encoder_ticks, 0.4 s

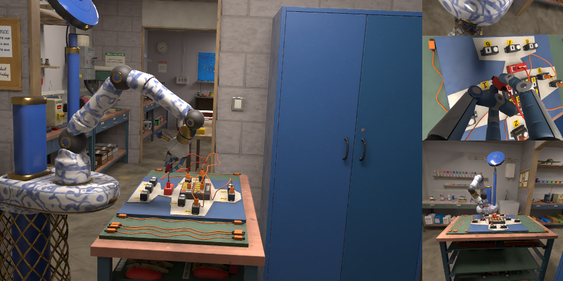R joints -7 33 -2 89 17 90 -72, 434 106 189, -53 23 -82, 32 95 6, 28, tips 0 28 102, 15 14 151, -14 11 151. Torso joints 574. Base. Camera 1150 -1338 555, -34 93 -15, 93 35 4
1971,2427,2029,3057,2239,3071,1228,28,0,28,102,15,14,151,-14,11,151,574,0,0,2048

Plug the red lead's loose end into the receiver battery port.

2006,2475,2147,3008,2359,2989,993,13,0,28,102,1,11,146,1,10,145,574,0,0,2048
